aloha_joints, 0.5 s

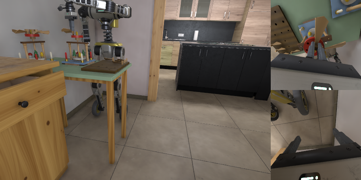R joints -32 16 -30 31 -33 2 -117, -143 -290 469, -7 5 -100, 6 -100 -5, 110. L joints 89 -7 -82 66 -94 97 43, 445 -103 1045, 0 -1 -100, -49 -87 1, 10. Torso joints 465. Base. Camera 1546 650 1032, -91 -19 -36, -22 97 4
[1.559, -0.119, -1.426, 1.160, -1.634, 1.690, 0.758, 0.09, -0.551, 0.274, -0.523, 0.544, -0.584, 0.031, -2.035, 1.00, 0.465, 0.000, 0.000, 0.000]

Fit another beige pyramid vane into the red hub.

[1.562, -0.140, -1.446, 1.146, -1.646, 1.698, 0.767, 0.00, -0.550, 0.274, -0.521, 0.542, -0.585, 0.032, -2.037, 1.00, 0.465, 0.000, 0.000, 0.000]
